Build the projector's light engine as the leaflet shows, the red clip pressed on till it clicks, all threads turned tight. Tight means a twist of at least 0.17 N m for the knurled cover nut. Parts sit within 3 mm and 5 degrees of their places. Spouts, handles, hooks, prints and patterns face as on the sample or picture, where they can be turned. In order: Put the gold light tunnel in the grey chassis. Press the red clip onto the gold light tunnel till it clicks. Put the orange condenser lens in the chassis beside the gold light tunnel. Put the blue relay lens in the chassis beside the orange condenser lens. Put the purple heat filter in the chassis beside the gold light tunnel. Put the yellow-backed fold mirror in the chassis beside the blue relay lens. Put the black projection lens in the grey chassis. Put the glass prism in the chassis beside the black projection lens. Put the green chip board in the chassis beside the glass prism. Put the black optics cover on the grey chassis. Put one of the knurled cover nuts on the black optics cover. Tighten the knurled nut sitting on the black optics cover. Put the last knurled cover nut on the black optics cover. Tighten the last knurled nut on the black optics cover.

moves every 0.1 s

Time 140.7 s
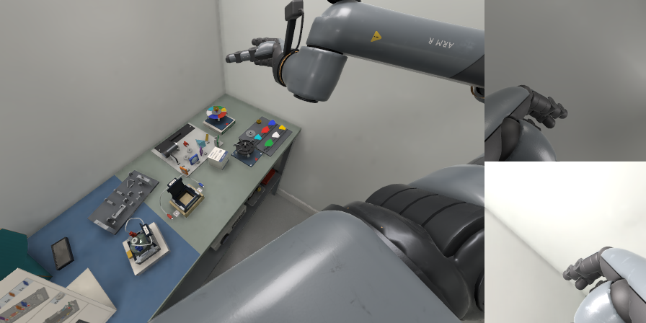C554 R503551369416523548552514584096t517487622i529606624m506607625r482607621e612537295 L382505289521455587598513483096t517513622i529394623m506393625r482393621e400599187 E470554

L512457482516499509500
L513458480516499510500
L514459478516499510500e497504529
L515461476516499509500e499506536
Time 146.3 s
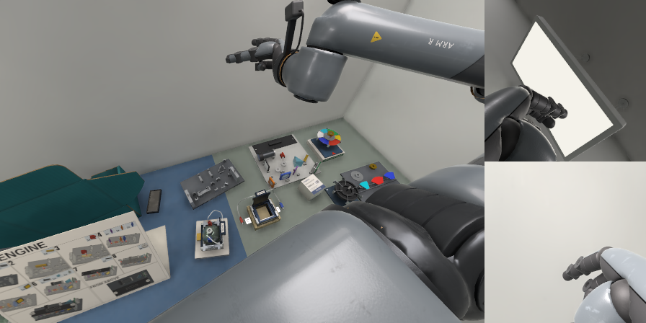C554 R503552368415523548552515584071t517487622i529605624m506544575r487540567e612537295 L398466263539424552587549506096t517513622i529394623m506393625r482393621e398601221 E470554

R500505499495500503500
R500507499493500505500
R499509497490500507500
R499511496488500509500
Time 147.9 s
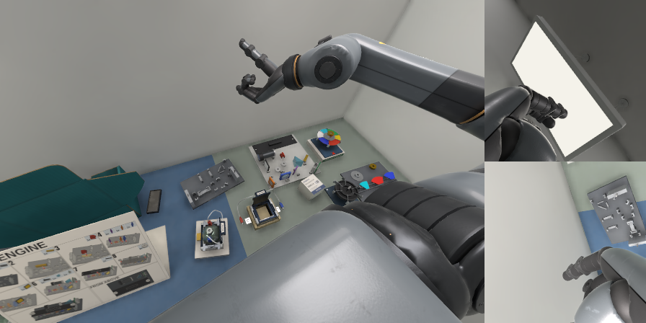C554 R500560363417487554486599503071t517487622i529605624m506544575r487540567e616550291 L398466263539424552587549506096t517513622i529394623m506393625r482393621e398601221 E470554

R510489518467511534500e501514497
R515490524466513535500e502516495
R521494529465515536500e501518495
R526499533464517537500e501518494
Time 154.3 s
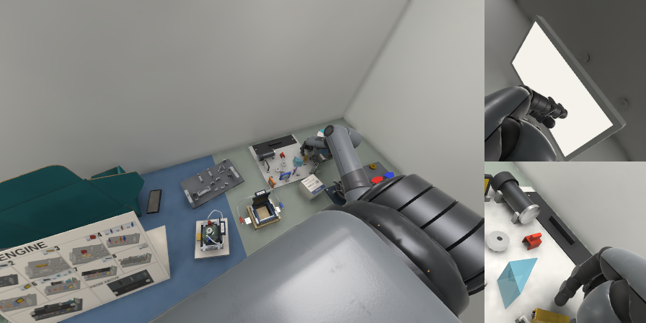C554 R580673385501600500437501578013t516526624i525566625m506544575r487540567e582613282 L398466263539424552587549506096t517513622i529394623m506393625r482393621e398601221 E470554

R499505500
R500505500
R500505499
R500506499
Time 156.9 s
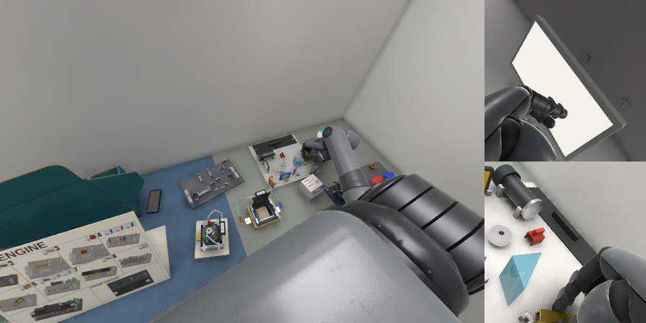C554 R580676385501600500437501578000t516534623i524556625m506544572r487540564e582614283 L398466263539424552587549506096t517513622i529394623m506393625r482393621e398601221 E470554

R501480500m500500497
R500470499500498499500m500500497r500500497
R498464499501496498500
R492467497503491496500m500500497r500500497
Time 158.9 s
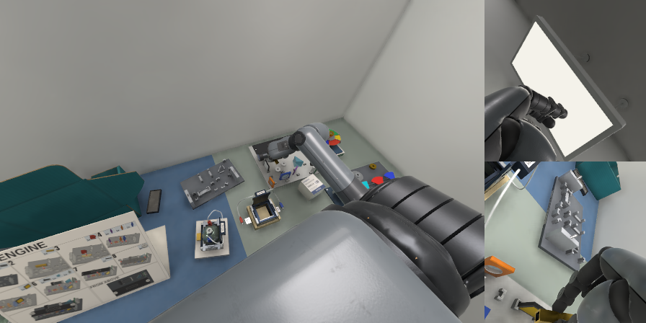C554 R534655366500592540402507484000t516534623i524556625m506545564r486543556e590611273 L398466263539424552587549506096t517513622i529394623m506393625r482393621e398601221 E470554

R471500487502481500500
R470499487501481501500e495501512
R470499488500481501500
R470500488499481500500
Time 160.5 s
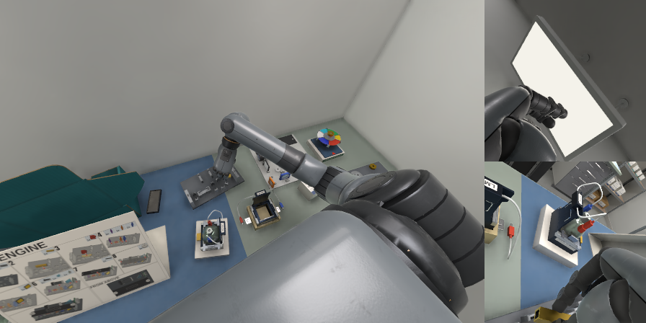C554 R481654344479597510473504404000t517534624i524556625m506545564r486543556e562608310 L398466263539424552587549506096t517513622i529394623m506393625r482393621e398601221 E470554

R471499490497483493500
R470499490497483492500t502513496e463485523
R470501489498483492500e464478526
R472503490499484492500e461477522
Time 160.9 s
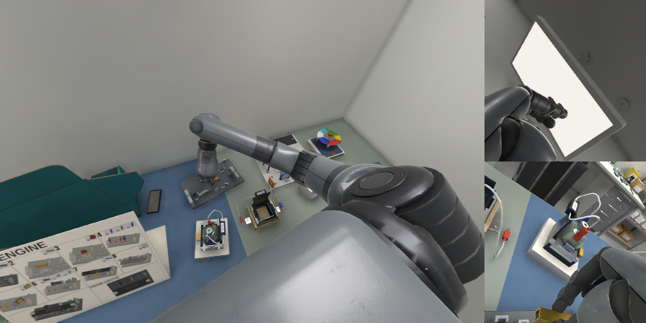C554 R469655339490599502499502400000t517534624i524556625m506545564r486543556e546601320 L398466263539424552587549506096t517513622i529394623m506393625r482393621e398601221 E470554

R473506490499484492500e458479515
R480512492499486493500e462483509
R487517496500490495500e469490502
R494518498500495498500e481497497
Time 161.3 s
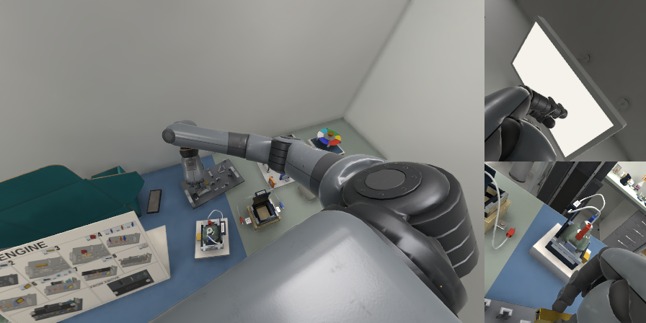C554 R461659336499600500519500402000t516534623i524556625m506545564r486543556e529594324 L398466263539424552587549506096t517513622i529394623m506393625r482393621e399601221 E470554

R499516499
R501510500
hold
hold
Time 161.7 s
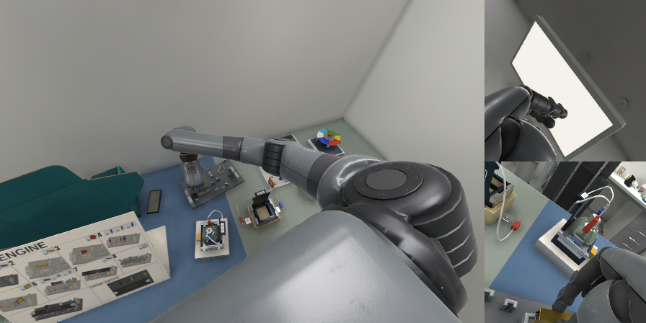C554 R460665336500600500521500402000t516534623i524556625m506545564r486543556e527595323 L398466263539424552587549506096t517513622i529394623m506393625r482393621e398601221 E470554

hold
hold
R500501499
R500503499500502500500
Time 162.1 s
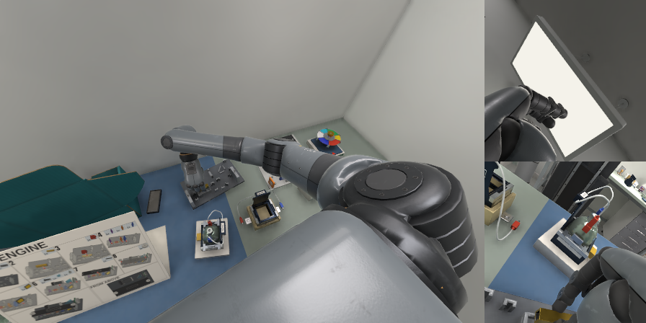C554 R460665336500600500521500402000t516534623i524556625m506545564r486543556e527595323 L398466263539424552587549506096t517513622i529394623m506393625r482393621e399601221 E470554

R500504499
R499503500500502499500
R499504500
R500505500
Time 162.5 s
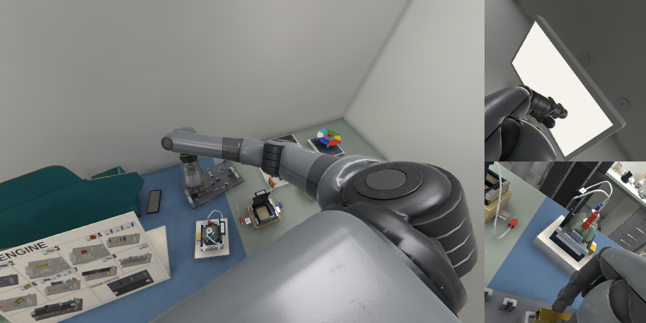C554 R459666335501600500518500402000t516534623i524556625m506545564r486543556e526595322 L398466263539424552587549506096t517513622i529394623m506393625r482393621e398601221 E470554

R500505499
R500505500
R501505500
R501505500
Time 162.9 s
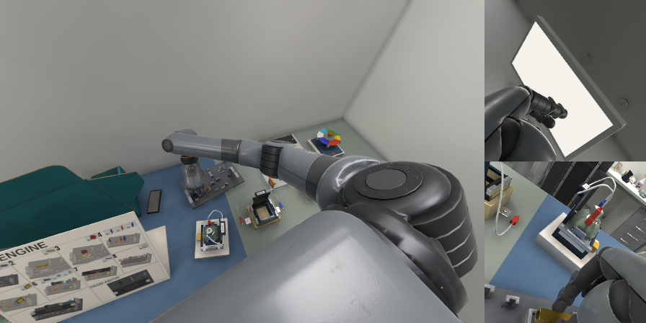C554 R459669335501600500518500402000t516534623i524556625m506545564r486543556e525596321 L398466263539424552587549506096t517513622i529394623m506393625r482393621e398601221 E470554

R500506500
R500506500
R500505500
R500505500
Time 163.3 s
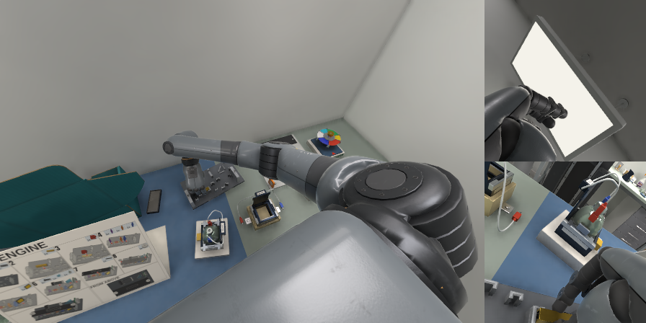C554 R460671335501600500518500402000t516534623i524556625m506545564r486543556e524596321 L398466263539424552587549506096t517513622i529394623m506393625r482393621e399601221 E470554

R500505500
R500500500
hold
hold
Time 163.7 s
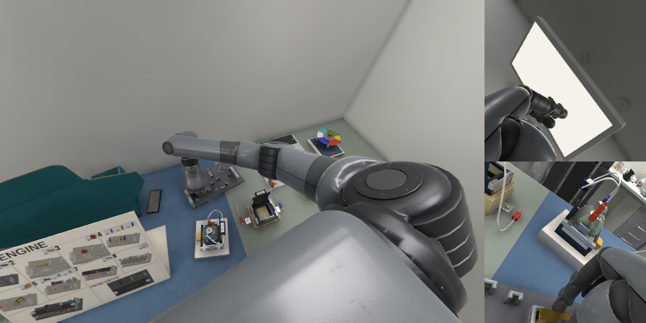C554 R459671335501600500518500402000t516534623i524556625m506545564r486543556e524596321 L398466263539424552587549506096t517513622i529394623m506393625r482393621e398601221 E470554

hold
hold
Rt504513496
Rt504511497i499489496
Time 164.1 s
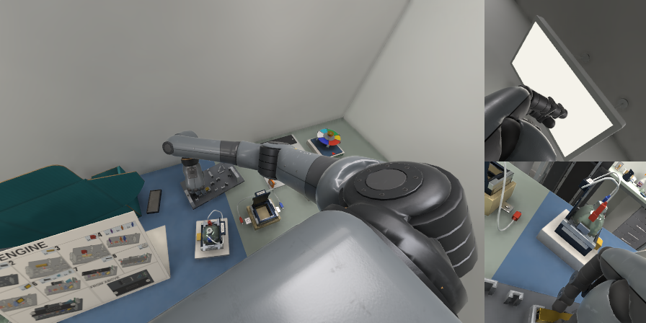C554 R459671335501600500518500402000t516534623i524556625m506545564r486543556e524596321 L398466263539424552587549506096t517513622i529394623m506393625r482393621e398601221 E470554

Rt502505499i500495499
R501500500t499500500i500501500
Rt500499500
Rt500498500i500502500
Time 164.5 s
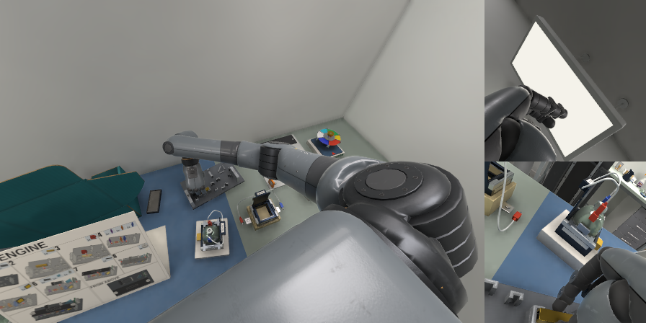C554 R460671335501600500518500402003t516532624i524558625m506545564r486543556e524596321 L398466263539424552587549506096t517513622i529394623m506393625r482393621e398601221 E470554

Rt500498500i500502500
Rt500496500i500505500m500500501
Rt501495500i501506500m500499505r500499504
Rt501498500m500499507r500499505
Ri500502500m500499507r500499505
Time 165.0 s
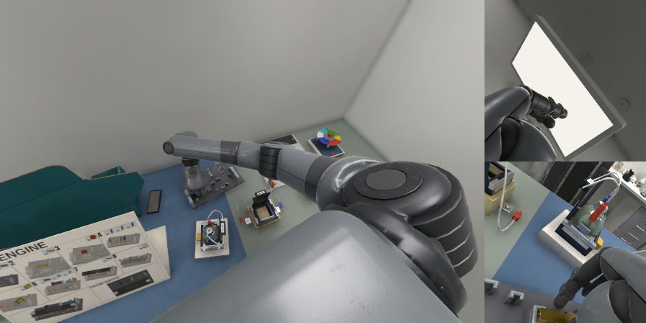C554 R460671335501600500518500402010t517528624i525564625m506544568r487542559e524596321 L398466263539424552587549506096t517513622i529394623m506393625r482393621e399601221 E470554

Rm500500506r500499505
R500499500r500499505
R500497500m500501503r500499504
R500490500r500499503
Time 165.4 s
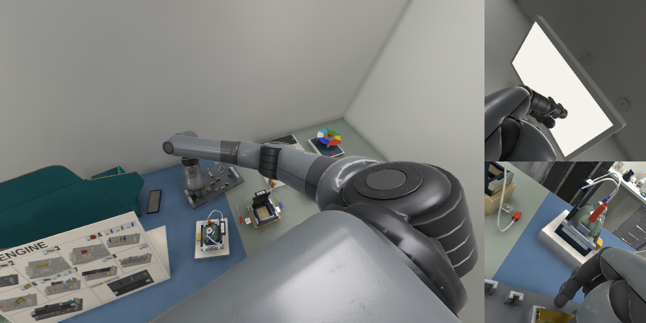C554 R460671335501600500518500402009t517529624i525564625m506543574r487541565e524596321 L398466263539424552587549506096t517513622i529394623m506393625r482393621e399601221 E470554

R500482499m500500501
R503473501
R507467503501502501500
R513471507501507505500
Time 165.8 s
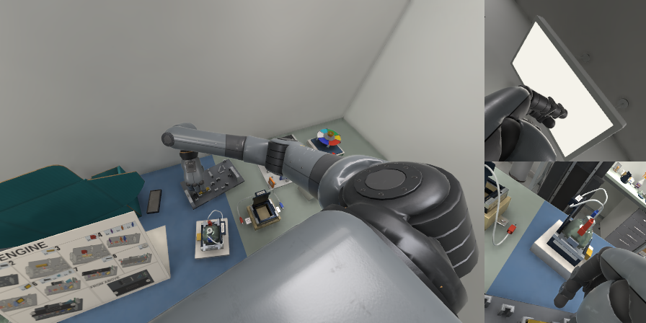C554 R461660336500600501517501401009t517529624i525564625m506544575r487540567e531595324 L398466263539424552587549506096t517513622i529394623m506393625r482393621e399601221 E470554

R521481510502512509500
R526491513503515510500
R528496514503516510500
R528499514504516510500
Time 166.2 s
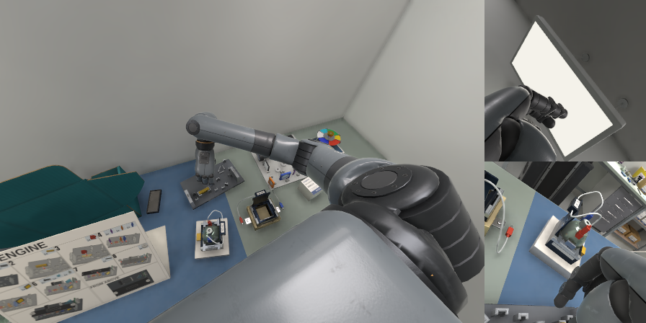C554 R469654340489599505499505400009t517529624i525564625m506544575r487540567e551598323 L398466263539424552587549506096t517513622i529394623m506393625r482393621e398601221 E470554

R528501514505516509500
R528501514505516508500
R529501515505517508500
R529502515505517507500
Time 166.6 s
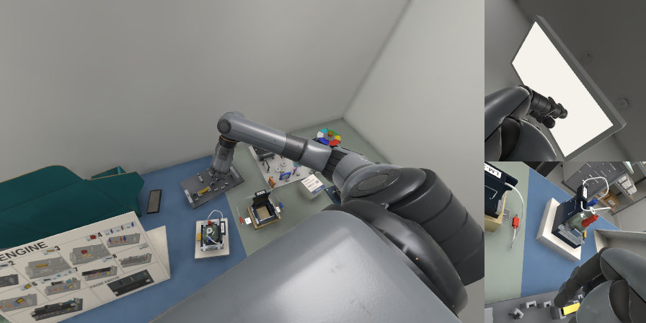C554 R482654348477596518470511405009t517529624i525564625m506544575r487540567e570599317 L398466263539424552587549506096t517513622i529394623m506393625r482393621e399601221 E470554

R529502515505517506500
R530501516505517505500
R530501516505518504500
R530502516504518503500
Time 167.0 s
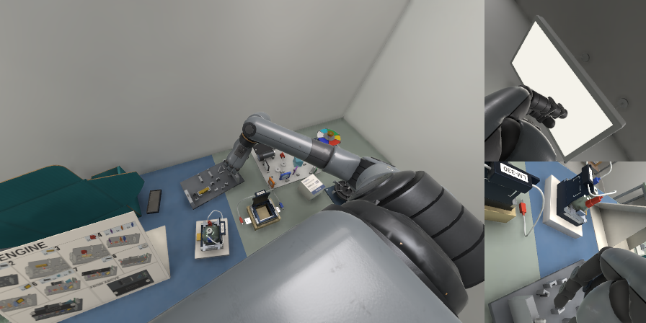C554 R493655355476593530449514415009t517529624i525564625m506544575r487540567e584598308 L398466263539424552587549506096t517513622i529394623m506393625r482393621e398601221 E470554

R530502516503518502500
R530501517502519501500
R530501518500519500500
R531501518499519499500
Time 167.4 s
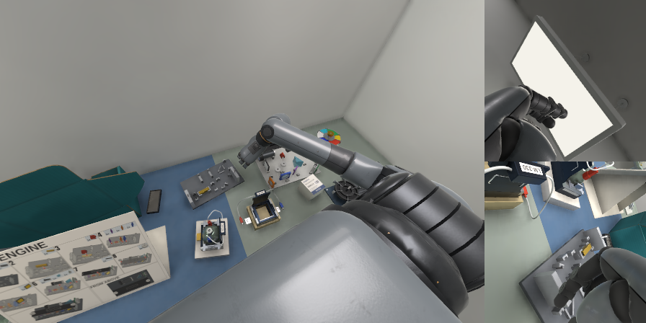C554 R508655364485591539424515436009t517529624i525564625m506544575r487540567e593596301 L398466263539424552587549506096t517513622i529394623m506393625r482393621e398601221 E470554

R530501518498519499500
R529500518496519499500
R529500518495518499500
R529501518494518500500
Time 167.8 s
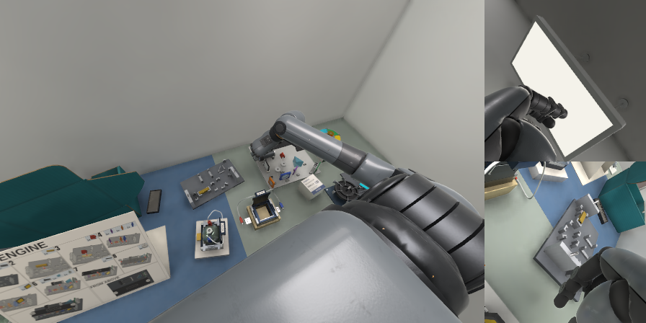C554 R520656371496593537411513456009t517529624i525564625m506544575r487540567e596595298 L398466263539424552587549506096t517513622i529394623m506393625r482393621e398601221 E470554

R528501518493518500500
R528500518492517501500
R527499518491517501500
R527500517491516502500
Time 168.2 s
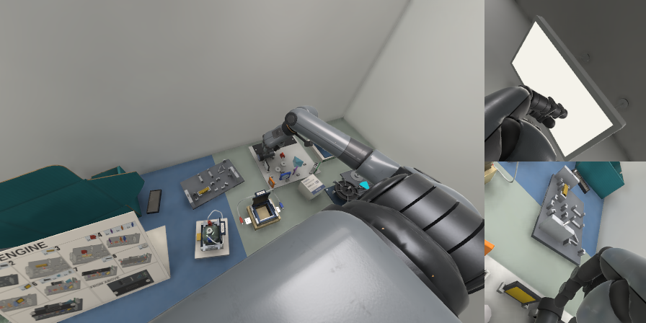C554 R533656378504597526402509480009t517529624i525564625m506544575r487540567e597594299 L398466263539424552587549506096t517513622i529394623m506393625r482393621e398601221 E470554

R527501517491516502500
R526502516490516503500
R525503516490516504500
R522506514491514504500
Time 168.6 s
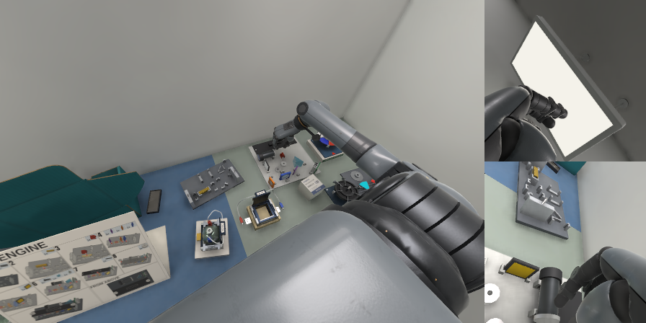C554 R544657385504599510400504503009t517529624i525564625m506544575r487540567e595593302 L398466263539424552587549506096t517513622i529394623m506393625r482393621e398601221 E470554

R517509511493512504500
R510512506496508502500
R504513502498504501500
R501509500
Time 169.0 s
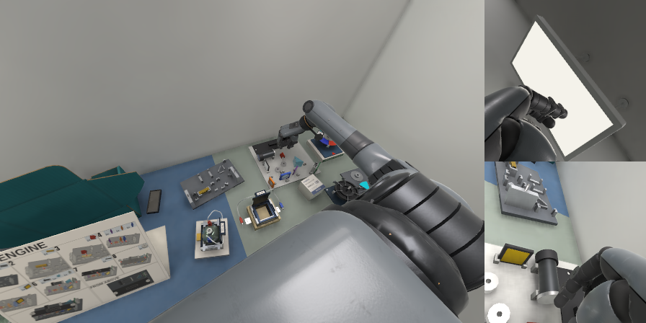C554 R551662389500600500402500519009t517529624i525564625m506544575r487540567e592594304 L398466263539424552587549506096t517513622i529394623m506393625r482393621e398601221 E470554

hold
hold
R500504500t500502500i500497500
R500509500t500504499i499496499
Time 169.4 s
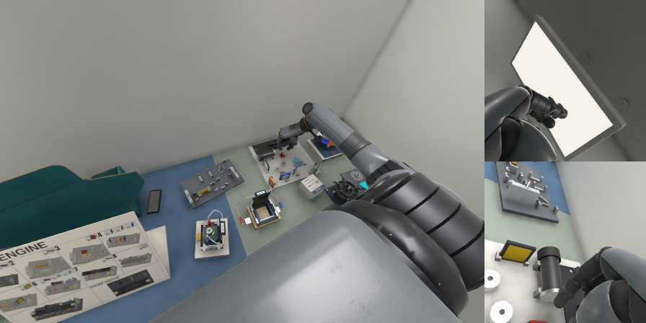C554 R551664389500600500402500519008t517529624i525563625m506544575r487540567e592595304 L398466263539424552587549506096t517513622i529394623m506393625r482393621e398601221 E470554

R499514500500501500500t501511497i499489496m500500498r500500498
R499516500t500503499i500497499m500501500r500499500
R500516499t501506498i500494498m500500498r500500499
R500513500t501509497i499492497m500500497r500500497
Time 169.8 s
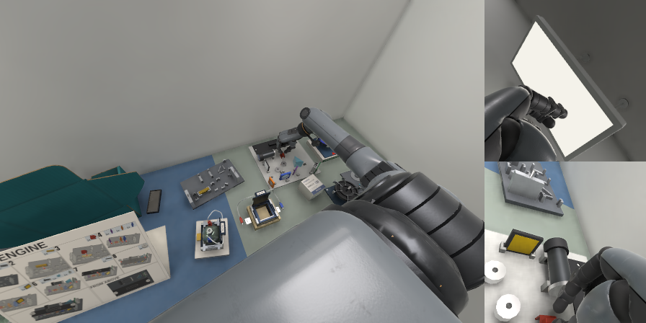C554 R550670389500600500402500520000t517536622i524557623m506544574r487540566e589597304 L398466263539424552587549506096t517513622i529394623m506393625r482393621e398601221 E470554

R500510500t501511497i499489496r500500497
R500507500t500507498i499494498m500500497r500500497
Rt499491503i501509504m500500503r500500503
Rm500500504
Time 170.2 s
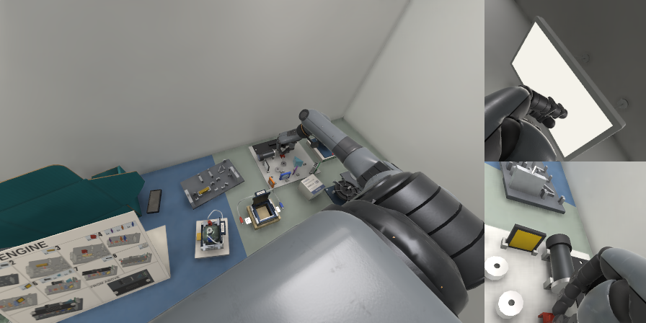C554 R550672390500600500402500520000t517539621i524554623m506544572r487540564e588598306 L398466263539424552587549506096t517513622i529394623m506393625r482393621e399601221 E470554

R501504500500500500500t500489503i501510503
Rt500490503
hold
Rt500503500i500497500
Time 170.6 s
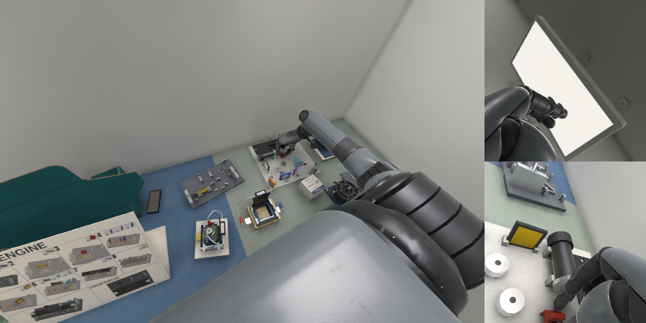C554 R550674389500600500402500520008t517529625i525562625m506544575r487540566e587598305 L398466263539424552587549506096t517513622i529394623m506393625r482393621e398601221 E470554

Rt500509499i500495500
Rt500509499
Rt500506500i500495500
R500500500t500505500i500495500
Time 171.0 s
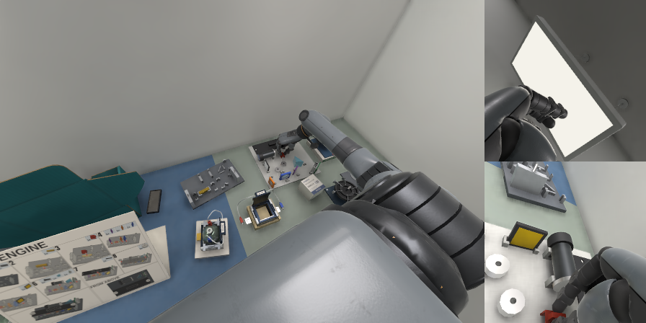C554 R551673389500600500402500520000t517537624i524556625m506544575r487540566e588598305 L398466263539424552587549506096t517513622i529394623m506393625r482393621e399601221 E470554

Rt500500499i500497500
Rt501505498i500495498m500500499
Rt501510496i499491495m500500497r500500497
Rt502514495i499488494
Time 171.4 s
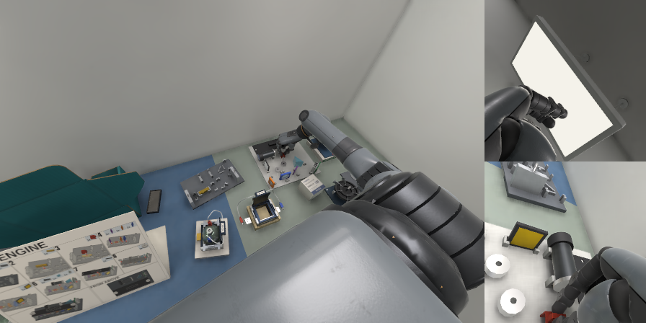C554 R551673389500600500402500520000t517538623i524555625m506544574r487540566e588598305 L398466263539424552587549506096t517513622i529394623m506393625r482393621e398601221 E470554

Ri499489495m500500497r500500497
Rm500500497r500500497
Rm500500497r500500497
Rm500500497
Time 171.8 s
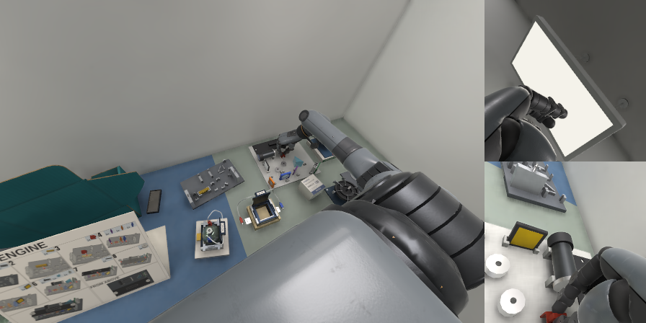C554 R551673389500600500402500520000t516539623i524554624m506544569r487540561e588598305 L398466263539424552587549506096t517513622i529394623m506393625r482393621e398601221 E470554

Rm500500497r500500497
hold
Rm500500497r500501497
hold
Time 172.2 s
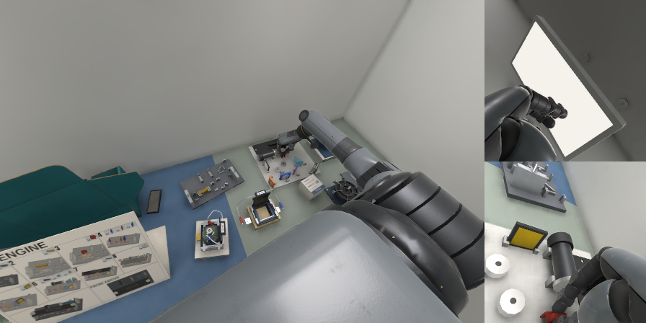C554 R550673389500600500402500520000t516539623i524554624m506544567r487540559e588598305 L398466263539424552587549506096t517513622i529394623m506393625r482393621e398601221 E470554

R500498500
R500490500m500501498r500501499
R500481500
R499471499501499499500
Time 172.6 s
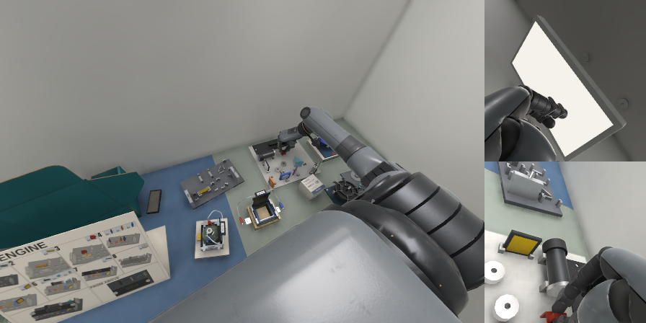C554 R550668389500600500402500520000t516539623i524554624m506545564r487542557e590597304 L398466263539424552587549506096t517513622i529394623m506393625r482393621e398601221 E470554

R497465497502497499500
R491467494505492498500
R485474490508487496500
R479483487510485496500
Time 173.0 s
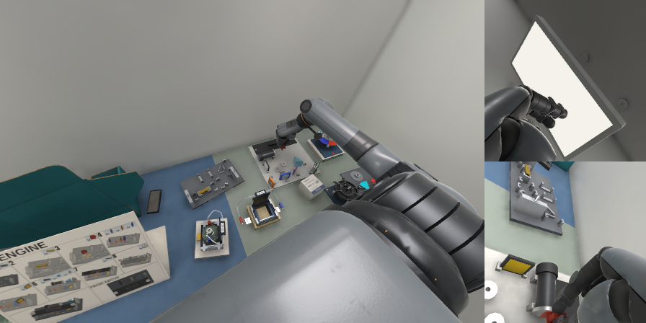C554 R546655386504599511400504506000t516539623i524554624m506545564r487542557e596593301 L398466263539424552587549506096t517513622i529394623m506393625r482393621e398601221 E470554

R475490484510484496500t504511496r500501499
R472495482510484497500
R472498482509484498500
R472500482509484498500
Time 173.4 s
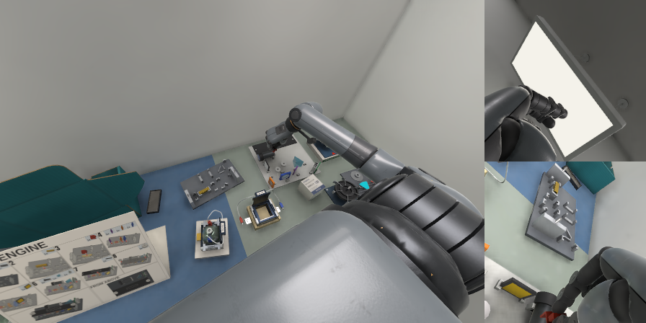C554 R536653380504597524401508486000t516539623i524554624m506545564r486543556e598593298 L398466263539424552587549506096t517513622i529394623m506393625r482393621e399601221 E470554

R471500482509484499500
R470501481508483500500
R470501481507482501500
R470500482506482501500
